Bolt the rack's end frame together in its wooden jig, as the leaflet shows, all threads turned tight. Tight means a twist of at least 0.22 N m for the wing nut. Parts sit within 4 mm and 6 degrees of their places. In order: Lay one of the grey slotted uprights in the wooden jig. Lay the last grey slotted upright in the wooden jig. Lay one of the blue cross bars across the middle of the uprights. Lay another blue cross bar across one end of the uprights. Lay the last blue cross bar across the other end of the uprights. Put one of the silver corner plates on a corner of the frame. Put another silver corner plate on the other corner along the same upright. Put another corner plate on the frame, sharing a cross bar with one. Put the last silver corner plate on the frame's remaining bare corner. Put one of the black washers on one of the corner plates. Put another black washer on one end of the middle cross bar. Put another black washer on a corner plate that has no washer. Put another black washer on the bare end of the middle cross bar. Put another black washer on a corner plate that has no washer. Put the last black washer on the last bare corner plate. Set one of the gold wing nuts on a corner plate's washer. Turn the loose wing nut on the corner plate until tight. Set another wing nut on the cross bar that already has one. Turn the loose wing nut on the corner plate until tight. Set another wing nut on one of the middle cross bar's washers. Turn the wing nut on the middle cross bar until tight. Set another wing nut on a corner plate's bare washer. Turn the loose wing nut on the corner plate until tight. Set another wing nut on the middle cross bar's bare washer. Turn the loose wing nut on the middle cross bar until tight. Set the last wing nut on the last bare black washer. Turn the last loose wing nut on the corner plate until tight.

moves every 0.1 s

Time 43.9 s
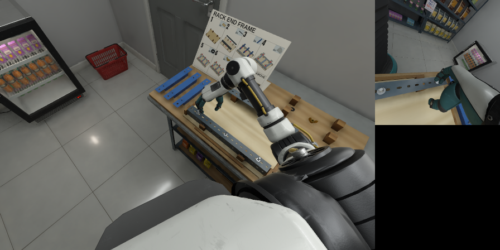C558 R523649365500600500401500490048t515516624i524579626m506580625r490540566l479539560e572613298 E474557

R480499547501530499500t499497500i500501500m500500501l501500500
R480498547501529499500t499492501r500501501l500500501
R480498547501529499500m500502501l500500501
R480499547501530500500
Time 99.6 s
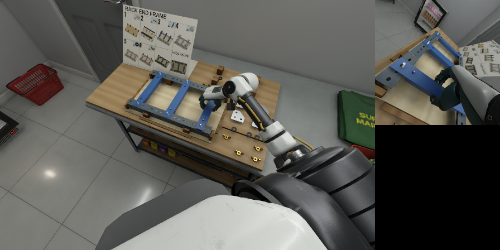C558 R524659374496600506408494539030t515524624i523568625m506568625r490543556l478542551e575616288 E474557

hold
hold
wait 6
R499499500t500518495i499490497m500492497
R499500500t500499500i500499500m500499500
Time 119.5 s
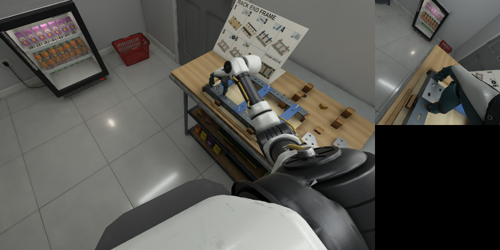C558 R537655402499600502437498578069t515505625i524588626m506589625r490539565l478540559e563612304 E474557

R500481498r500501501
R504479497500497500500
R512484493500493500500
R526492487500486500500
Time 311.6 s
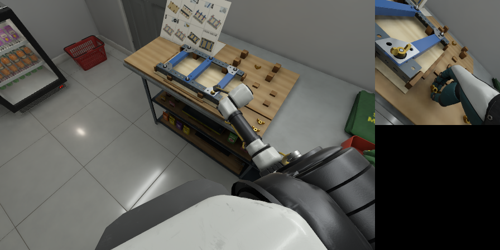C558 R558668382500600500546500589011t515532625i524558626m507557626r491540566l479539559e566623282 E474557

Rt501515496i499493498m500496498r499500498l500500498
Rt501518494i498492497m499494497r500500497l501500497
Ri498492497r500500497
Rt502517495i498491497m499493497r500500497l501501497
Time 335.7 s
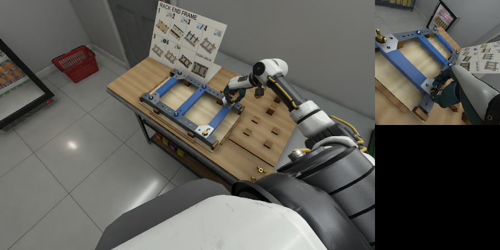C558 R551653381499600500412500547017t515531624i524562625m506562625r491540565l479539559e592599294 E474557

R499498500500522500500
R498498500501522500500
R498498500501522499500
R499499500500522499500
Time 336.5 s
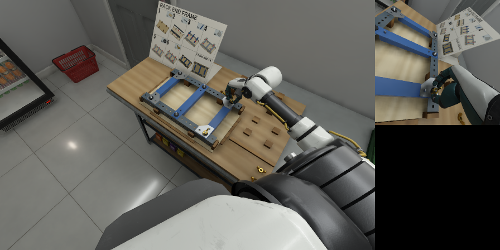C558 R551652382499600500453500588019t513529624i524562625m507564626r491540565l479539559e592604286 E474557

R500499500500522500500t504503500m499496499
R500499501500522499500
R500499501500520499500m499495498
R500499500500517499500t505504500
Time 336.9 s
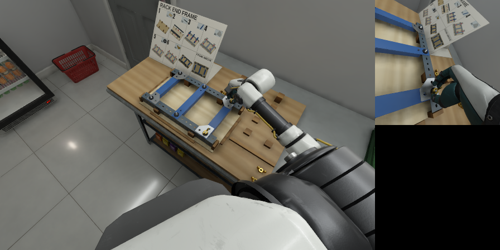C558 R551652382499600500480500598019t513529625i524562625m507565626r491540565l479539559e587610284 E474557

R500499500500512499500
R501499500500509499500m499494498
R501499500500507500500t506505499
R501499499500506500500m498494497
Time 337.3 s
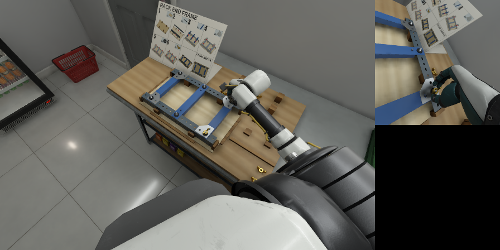C558 R551652382499600500493500600019t513529625i524562625m507565626r491540565l479539559e583613283 E474557

R501499499500506499500t507506498m498493497
R501499499500506499500t507506498
R501499500500507499500
R501499500500507500500t508507499m498492497
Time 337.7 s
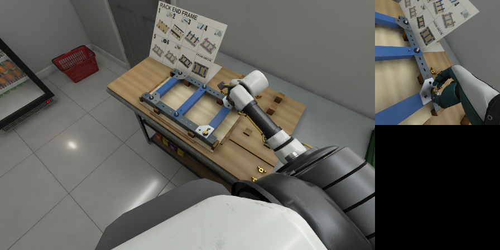C558 R551652382500600501500499600019t513529624i524562625m507564626r491540565l479539559e581615283 E474557

R499498499500499500500
Rt508508499
Rt509508498m499492496
Rt509508498
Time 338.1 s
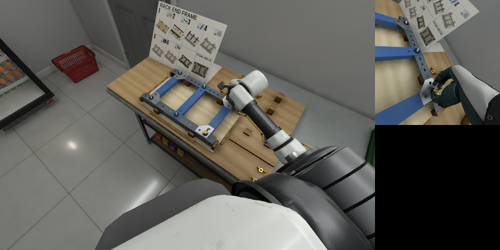C558 R550652382499600501499499600019t514529625i524562625m506564626r491540565l479539559e581615283 E474557

Rm500491496
R500498499500499499500t509506498i500502500m500493497
R501498499500491499500
R501498499500481499500m499494497
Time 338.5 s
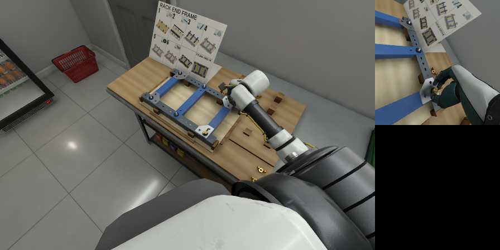C558 R551653382500600500491500600019t516530624i524564625m506564625r491540565l479539559e582614283 E474557

R501498499500475499500m499494497
R501498499500475500500
R500496499500479500500m499496498
R499492499500484500500t501502499
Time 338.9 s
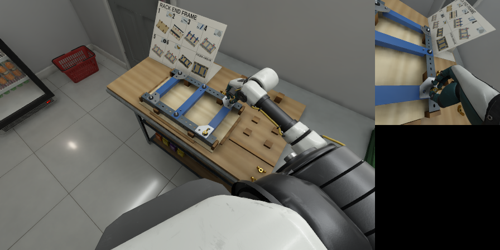C558 R551652382501600500461500592015t521533623i524564625m505562624r491540565l479539559e590607285 E474557

R499487499500489500500t499501500m500497498
R500483499500493500500t498500500m500498499
R504486501500498501500t497499501m500499500
R510492504500505501500t496496501m501504502
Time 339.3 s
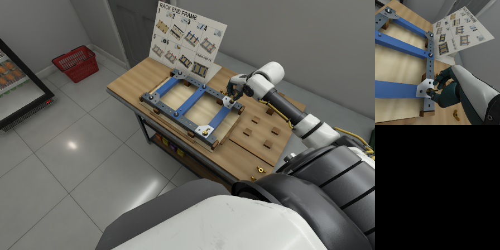C558 R552648382500600500454500589015t519532624i524564625m505560623r491540565l479539559e595600287 E474557

R524497511500514500500t496496501
R536498517500522500500m501504502
R545498521500526500500m500502501
R548498522500528500500
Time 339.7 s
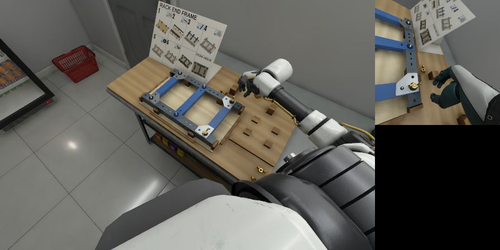C558 R567647389500600500482500598020t516529624i524564625m506565625r491540565l479539559e597597288 E474557

R548500521500528499500
R548504521500529499500
R544517520500527499500
R539529518500524499500
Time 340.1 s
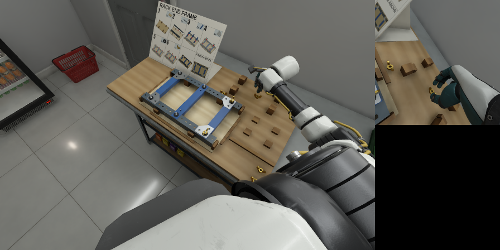C558 R586651398500600499519501598020t515529624i524564625m506565625r491540565l479539559e592600292 E474557

R524534511500516499500
R512529505501508499500
R502517500
hold
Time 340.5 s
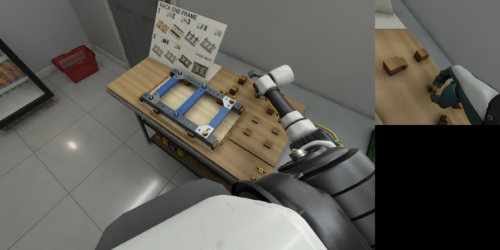C558 R591662400500600500529500596020t515529624i524564625m506565625r491540565l479539559e584606295 E474557

hold
R499498499500500500500
hold
hold
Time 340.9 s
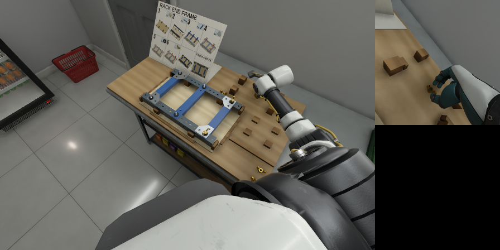C558 R591662400500600500529500596020t515529624i524564625m506565625r491540565l479539559e583606295 E474557

R499500501500499500500
R499502502
R499508501500499500500
R499513500
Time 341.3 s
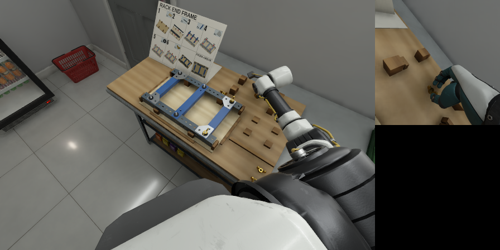C558 R591664401500600500528500596020t515529624i524564625m506565625r491540565l479539559e582607296 E474557

R499515499
R499511499
R499506499
R499501499
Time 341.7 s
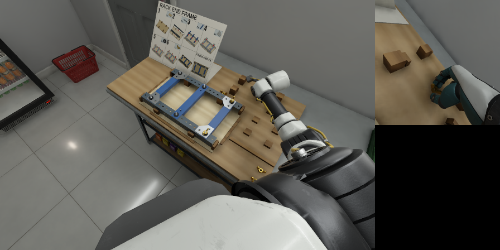C558 R591668401500600500528500596021t515529624i524564625m506565625r491540565l479539559e579608297 E474557

hold
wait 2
Rt500505500i500495500m500495500
hold
Rt500506500i500495500m500495500
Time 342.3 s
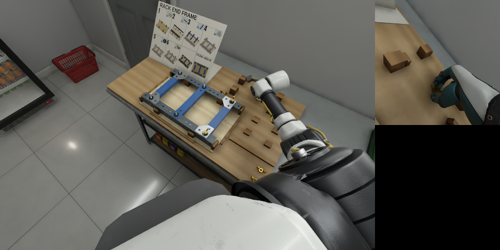C558 R591668401500600500528500596015t515531625i524561626m506561625r491540565l479539559e579608297 E474557

Rt500506500i500495500m500495500
Rt500506500i500494500m500495500
Rt500502499i500499499m500494499
Rt500507498i499497499m500498499
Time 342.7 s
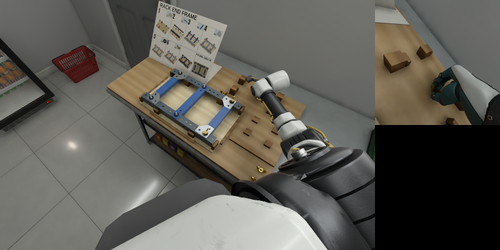C558 R591668401500600500528500596010t515532626i524557626m506557626r491540565l479539559e579608297 E474557

Rt501513496i499495498m500497498r500501498l500500498
Rt501519494i498493498m500495497r500500497
Rl501500497
Ri498492497m499493497r499500497
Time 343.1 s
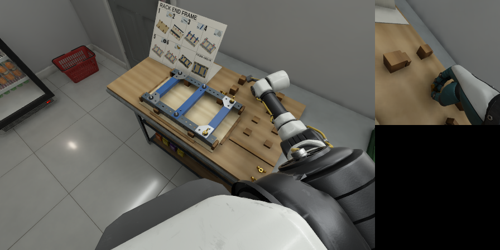C558 R591668401500600500528500596008t515534625i524557626m507557625r491540563l479539557e579608297 E474557

Rl501501498
Rr500500497l500500498
hold
Rr500501497l500500498
hold
R500497499
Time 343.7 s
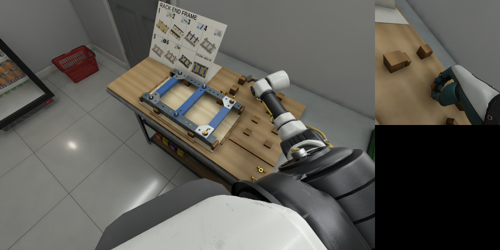C558 R591668401500600500528500596008t515534625i524557626m506556625r490541558l479540553e579608297 E474557

R500493499r500501498l500501498
R500484499
R498474499
R492461500500502500500t501516495r499501499l500501499
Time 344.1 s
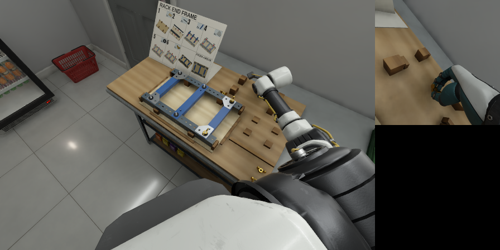C558 R590662401500600500528500596008t515534625i524557626m506556625r490542556l478541551e582607296 E474557

R483451501500504500500
R464454502500509500500
R447466504500513500500
R433482506500517500500
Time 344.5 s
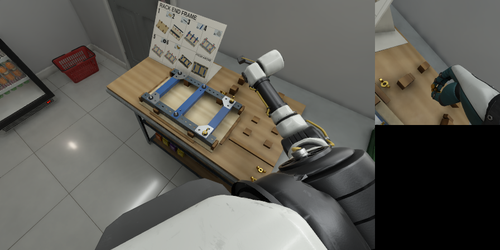C558 R576647402500600500541500591008t515534625i524557626m506556625r490542556l478542551e579607298 E474557

R430492507499518500500
R428498506499518500500
R428498506500518500500
R430499505500518499500
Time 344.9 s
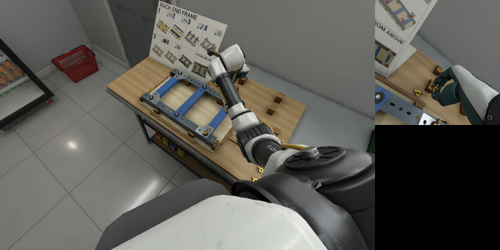C558 R549646404500600500562500578007t515534625i524557626m506556625r490542556l478542551e550615306 E474557

R431498505500518499500
R434498505500517500500
R440498504500515500500
R458499502500511500500
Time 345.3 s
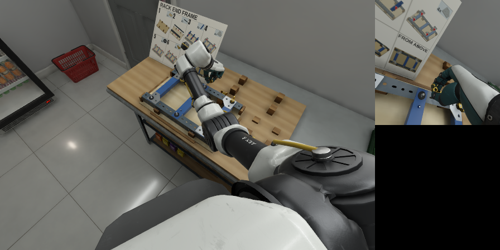C558 R527646407500600500577500564007t515534625i524557626m506556625r490542556l478542551e524609312 E474557

R475501500500506500500
R491507500
R498512499
R500510498
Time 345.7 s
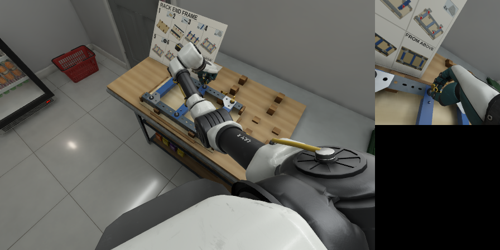C558 R521650407500600499580500560007t515534625i524557626m506556625r490542556l478542551e518606313 E474557

hold
hold
R499498499
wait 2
R501499499
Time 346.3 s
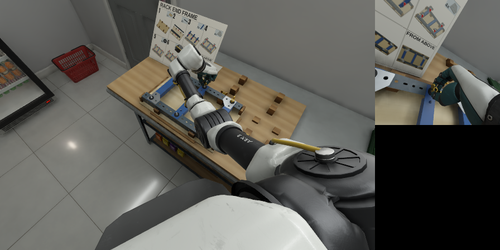C558 R521650407500600499580500560007t515534625i524557626m506556625r490542556l478542551e518606313 E474557

R502500498
R502501498
R501501498
R501501499
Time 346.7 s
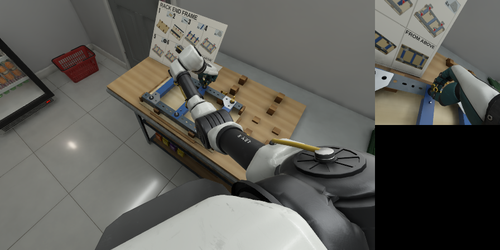C558 R521651407500600499580500560007t515534625i524557626m506556625r490542556l478542551e519606313 E474557

hold
R501500499
R500500498
R500502498
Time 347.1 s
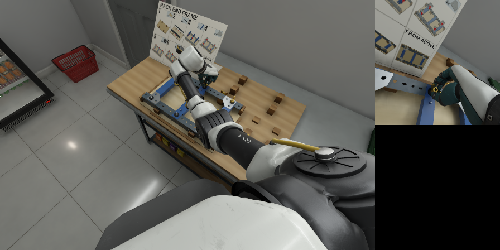C558 R522652407500600500580500560007t515534625i524557626m506556625r490542556l478542551e519607313 E474557

R500504498
R500504499
hold
hold
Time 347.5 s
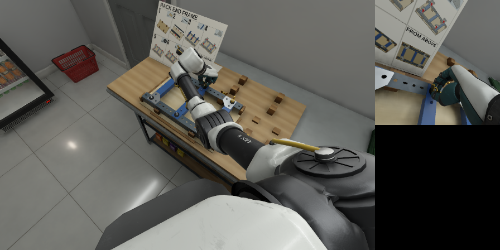C558 R522654407500600500580500560007t515534625i524557625m506556625r490542556l478542551e519607313 E474557

Rt500513496i499493498m500496498
Rt500505499i500497499m500498499
Rt500499500i500501500m500501500
Rt500497500i499503500m500503500
Rt500496500i500505500m500505500
Rt500486499i501516499m500516500r500498503l500499501
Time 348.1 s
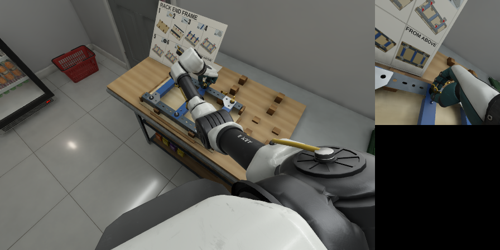C558 R522654407500600499580500560016t515529625i524561625m506560625r490542556l478542551e519607313 E474557

Rt500485499i500517500m500518500r500498506l501498505
Rt500490499i499512500r500499505l501499504
Rl500499503
R499498498r500500502l501498503
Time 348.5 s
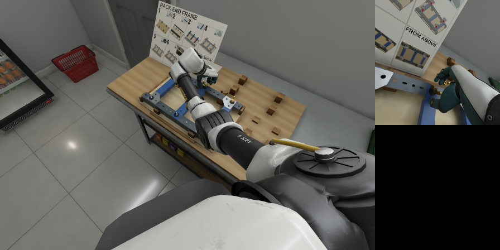C558 R522654407500600499580500560044t515517624i523576625m506576625r490541561l478540555e519607313 E474557

hold
Rr500500502l501499502
Rr500500502l500500501
Rt500501500m501500500r500500502l500501501
Rr500500502
Rl500501501
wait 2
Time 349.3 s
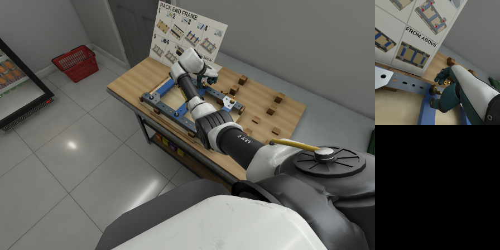C558 R522654407500600499580500560044t515517624i523576625m507577625r490540566l478539559e519607313 E474557

R500497498
hold
R500498498
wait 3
R500495506
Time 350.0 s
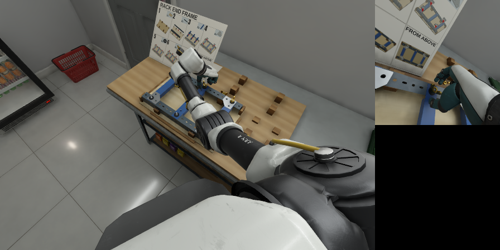C558 R522654407500600499580500560044t515518624i523576625m507577625r490540566l478539559e519607313 E474557

R502493512
R504492515501499500500
R505495513500498500500
R506496511500497500500
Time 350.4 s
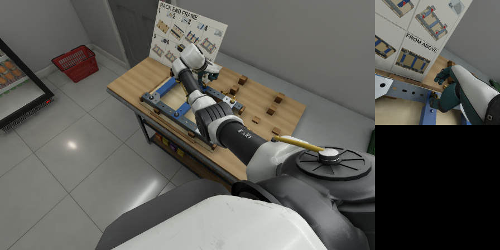C558 R523652412500600500579500561044t515518624i523576625m507577625r490540566l478539559e519602317 E474557

R507497510500496500500
R508498508501495500500
R511497506501495500500
R513498502501495500500
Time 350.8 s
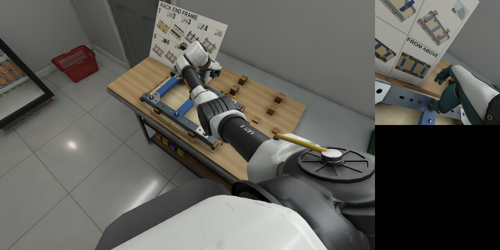C558 R526652416500600499575500566049t515513624i523576625m507577625r490540566l478539559e521599320 E474557

R514498498500494500500t500506500
R512499493500492500500t498508500
R511498490500491499500
R506499486500491499500t496506500
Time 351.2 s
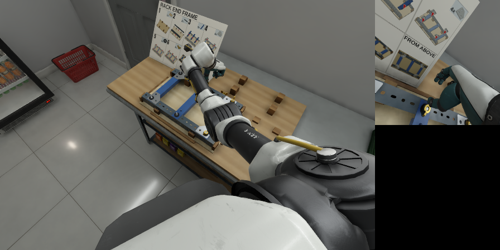C558 R530652415500600500569500573042t518519625i523576625m507577625r490540566l478539559e526605316 E474557

R501499485500491500500t495502500
R496499485500491500500t495500500
R492499486500491500500t495497500
R487499489500491500500t497495500
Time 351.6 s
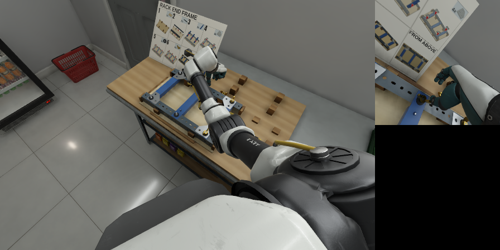C558 R530652410500600500560500580037t513524624i523576625m507577625r490540566l478539559e529611311 E474557

R485499493500491500500t499493500
R483498498500491500500t501493500
R483499501500492500500t502493500
R484498505500492500500t503494500
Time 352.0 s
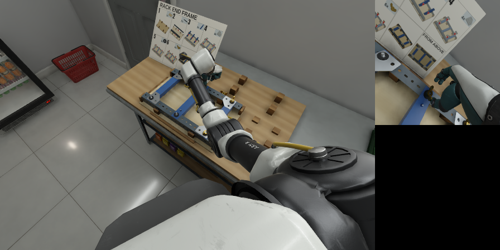C558 R524652409500600499550500587042t511519624i523576625m507577625r490540566l478539559e527612309 E474557

R487498508501492500500t504495501
R490497512501491500500t505497501
R494498513500491500500t506499501
R498498514500492500500
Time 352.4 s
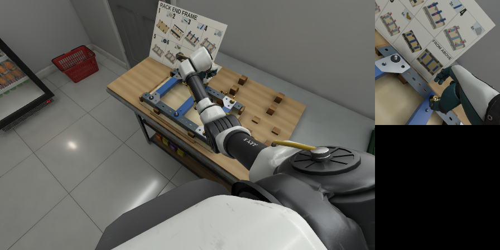C558 R520652414501600500539500592049t512512624i523576625m507577625r490540566l478539559e525610312 E474557

R502498513500492500500t505503500
R507497511501492500500t504506500
R510497508501491500500t503507500
R512498503501492500500t502509499
